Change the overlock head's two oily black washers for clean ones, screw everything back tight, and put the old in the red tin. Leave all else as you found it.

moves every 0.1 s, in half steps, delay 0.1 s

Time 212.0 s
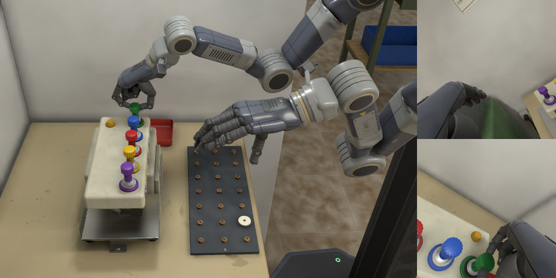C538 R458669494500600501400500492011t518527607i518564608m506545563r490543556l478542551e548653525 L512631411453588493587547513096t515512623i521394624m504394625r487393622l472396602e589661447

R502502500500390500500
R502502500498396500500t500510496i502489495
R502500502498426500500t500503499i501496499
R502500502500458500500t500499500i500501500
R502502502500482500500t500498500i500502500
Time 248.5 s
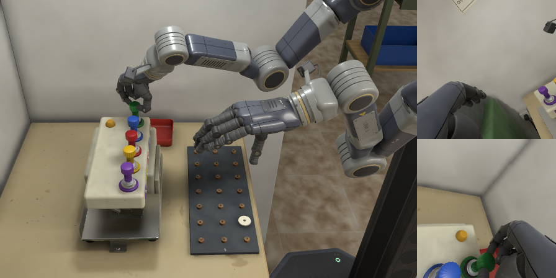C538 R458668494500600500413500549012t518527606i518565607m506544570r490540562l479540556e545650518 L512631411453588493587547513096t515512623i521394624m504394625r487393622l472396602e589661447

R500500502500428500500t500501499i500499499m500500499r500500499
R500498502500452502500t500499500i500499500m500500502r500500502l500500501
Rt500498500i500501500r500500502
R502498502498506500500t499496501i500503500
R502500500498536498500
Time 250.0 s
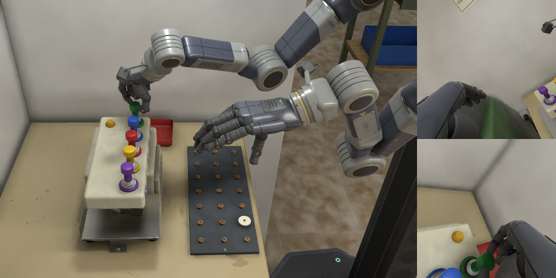C538 R459668494500600500427500568011t518528606i518565607m506544571r490540563l479539557e542647512 L512631411453588493587547513096t515512623i521394624m504394625r487393622l472396602e589661447

R500498502500420500500m500500497l500500498
R500500502500418500500m500500497r500500497l500500498
R500498500500416500500m500500497l500500498
R500498500498418500500m500500497r500501497l500501498
R500498500498420500500
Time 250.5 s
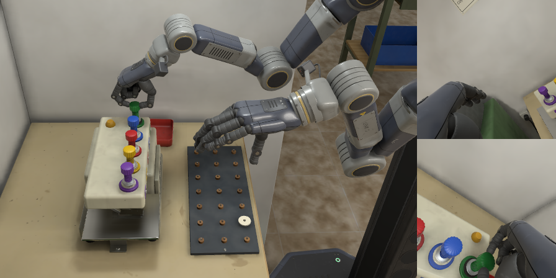C538 R458668494500600501400500501011t518528606i518565607m506544567r490540559l479539554e547653524 L512631411453588493587547513096t515512623i521394624m504394625r487393622l472396602e589661447

R500498500498422500500i501494498m500500497l500501498
R500498500498424500500m500501498r499501499
R500498500500430500500
R502496500500438500500
R502496500498452500500t499505498r500501499l500501499
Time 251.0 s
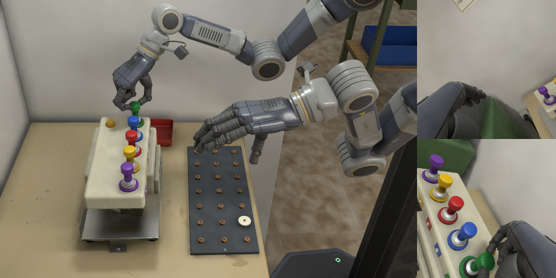C538 R458668494500600500429500430011t518529606i518565608m506545563r490541557l478541552e542647531 L512631411453588493587547513096t515512623i521394624m504394625r487393622l472396602e589661447

R502496500498468500500
R502496500500482500500
R504496500
R502496500
R502496500
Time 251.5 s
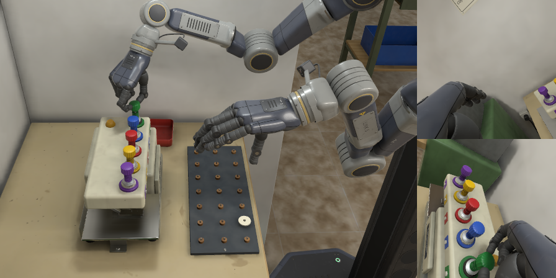C538 R458667494500600500446500416011t517529606i518565608m506545563r490542556l478542551e539644532 L512631411453588493587547513096t515512623i521394624m504394625r487393622l472396602e589661447

hold
hold
hold
R502488500
R504478500
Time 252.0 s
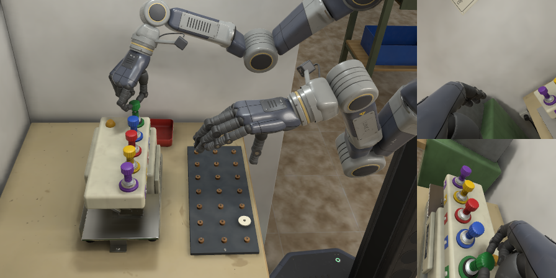C538 R458667494500600500445500416011t517529606i518565608m506545563r490542556l478542551e539644532 L512631411453588493587547513096t515512623i521394624m504394625r487393622l472396602e589661447

R506470498
R512468495500502500500
R529470488500504500500
R549476480500506500500
R568484471500508500500
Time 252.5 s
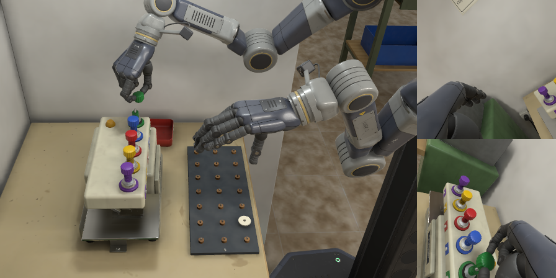C538 R464659492499600500443499418011t517529606i518565608m506545563r490542556l478542551e541646532 L512631411453588493587547513096t515512623i521394624m504394625r487393622l472396602e589661447

R584492464500510500500e542540497
R593500459500514500500
R593508459500516498500
R587524462500516498500
R578542464500516500500
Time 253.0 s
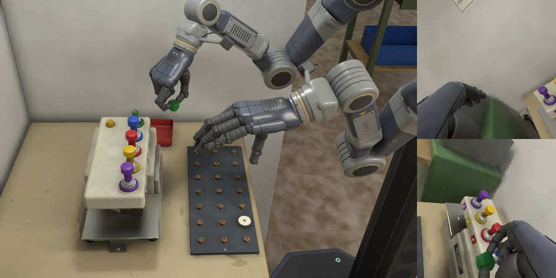C538 R485659482499600500433499425011t517529606i518565608m506545563r490542556l478542551e552656530 L512631411453588493587547513096t515512623i521394624m504394625r487393622l472396602e589661447

R564564471500516500500
R551582478500516498500
R533594486500518498500
R520600493500518500500
R512604497500516500500
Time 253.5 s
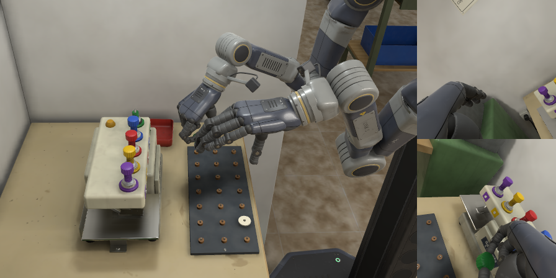C538 R499681476500600499422500438011t517529606i518565608m506545563r490542556l478542551e575667527 L512631411453588493587547513096t515512623i521394624m504394625r487393622l472396602e589661447

R506604500502516500500
R502598500502514502500
R502588500500512502500
R502574500498510500500
R502558500500508500500
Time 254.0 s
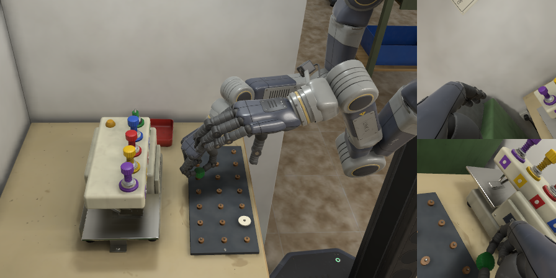C538 R500710476500600500414500449011t517529606i518565608m506545563r490542556l478542551e590669526 L512631411453588493587547513096t515512623i521394624m504394625r487393622l472396602e589661447

R502542500
R502526500500502502500
R502512500
hold
hold
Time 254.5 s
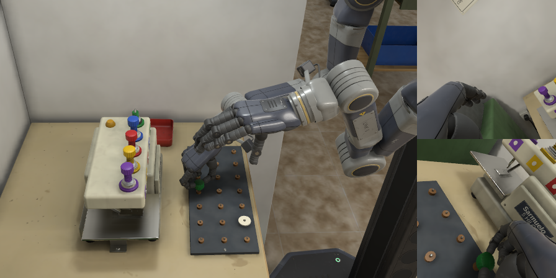C538 R500717476500600500413500451011t517529606i518565608m506545563r490542556l478542551e591669526 L512631411453588493587547513096t515512623i521394624m504394625r487393622l472396602e589661447

R500502502
R500506504
R500506504
R502506502
R502506500
Ri501493496r500501499
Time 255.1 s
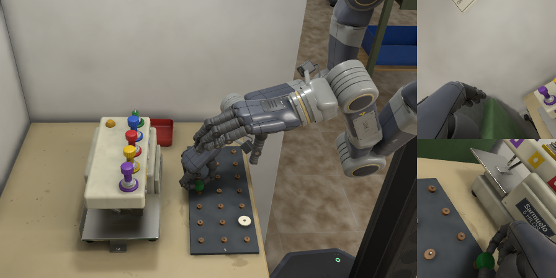C538 R500718476500600500413500451011t517529606i518565608m506545563r490542556l478542551e591669526 L512631411453588493587547513096t515512623i521394624m504394625r487393622l472396602e589661447

R502502500
R502504500t501503499i501495497r500501500
R502504500t500501500i500498500r500500501
Rt500499500i500501500
Rt499498500i500502501r500499500
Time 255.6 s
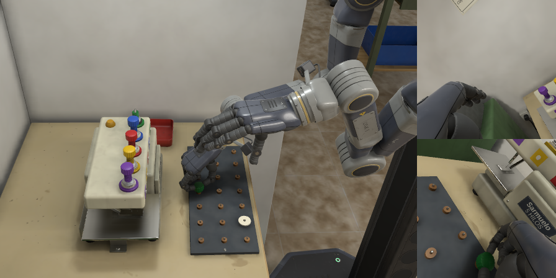C538 R500720476500600500413500451011t518528607i518565608m506545563r490543556l478542551e591669526 L512631411453588493587547513096t515512623i521394624m504394625r487393622l472396602e589661447

Rt499496500i500504500
Rt499495500i500504500
Rt499495500i499505500m500499505r500499502l501498502
Rt500497500m500498507r500499506l501498505
Rm500498508r500499506
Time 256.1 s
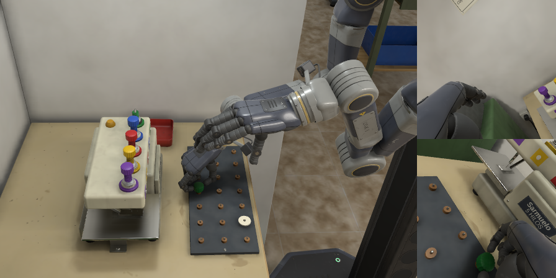C538 R500720476500600500413500451019t516523607i518570608m506544564r490542556l478541551e591669526 L512631411453588493587547513096t515512623i521394624m504394625r487393622l472396602e589661447

Rm500500506
Rm500501504r500500502l500500504
Rr500500502
Rl500500503
Rm500500501r500500502
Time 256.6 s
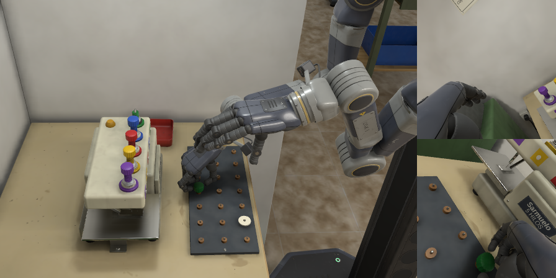C538 R500720476500600500413500451021t517522607i517572608m506544573r490541564l479539558e591669526 L512631411453588493587547513096t515512623i521394624m504394625r487393622l472396602e589661447

Rr500500502l500500501
R502496500
R502488500
R502478500t500504500i500496500
R500462500t500503499i500497499
R500446500t500503500i500497500
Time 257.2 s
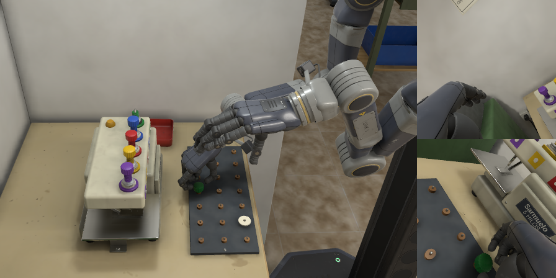C538 R500717476500600500413500451020t517522607i517571608m506544574r490541566l478539559e591669526 L512631411453588493587547513096t515512623i521394624m504394625r487393622l472396602e589661447

R502428500t500501499i500498499
R502414500t500503499i500497499m500500498r500500498l501500498
R500404500t500499500i500499500m499500500r500500501l501500500
R500398500t500501500i500497500m500500499r500499500
R496396502t501500501i500501501m500500501r500500501
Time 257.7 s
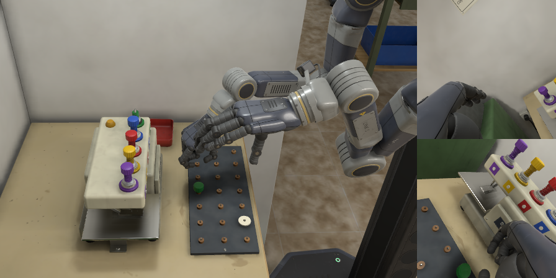C538 R500697476499600500413499451014t517526605i517567607m506544573r490541565l479539558e587669526 L512631411453588493587547513096t515512623i521394624m504394625r487393622l472396602e589661447

R488398507
R477402512e416480506
R463408515500500498500e408472507
R448424524
R434444529
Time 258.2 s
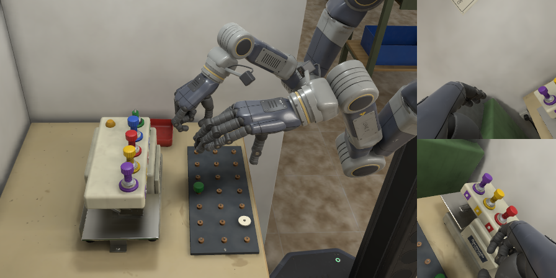C538 R493667479500600500413500452014t518526606i517568608m506544574r490541566l479539559e563662527 L512631411453588493587547513096t515512623i521394624m504394625r487393622l472396602e589661447

R422466534
R413482538
R411496540
R415504538
R428512531
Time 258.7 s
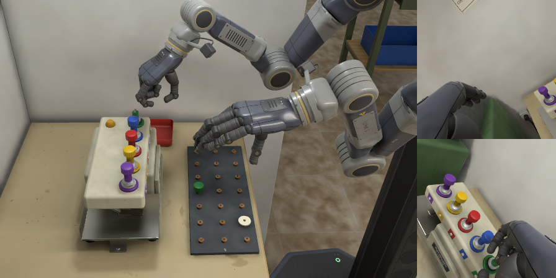C538 R472661488501600500413501451014t518526606i517568608m506544574r490541566l479539559e550654528 L512631411453588493587547513096t515512623i521394624m504394625r487393622l472396602e589661447

R444520524
R467530514
R486536507
R498534502
R502524500
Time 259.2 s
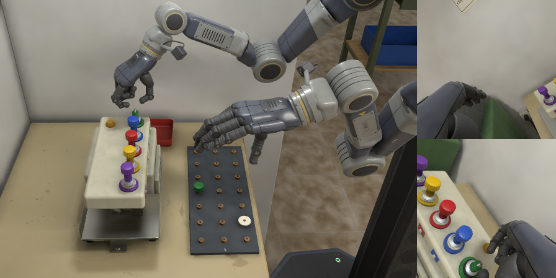C538 R458667494501600500413501451014t518526606i517568608m506544574r490541566l479539559e545651529 L512631411453588493587547513096t515512623i521394624m504394625r487393622l472396602e589661447

R502512500
hold
hold
hold
R504504498
R504510498
